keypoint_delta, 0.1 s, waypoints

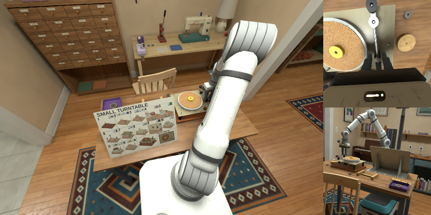R 325 610 581, 0 100 1, 97 0 22, 30. Base. Head -11 51. Camera 1546, 0 78 62, 100 0 0

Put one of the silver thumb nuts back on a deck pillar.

R506479508500501500500501500 B500500500 E501500
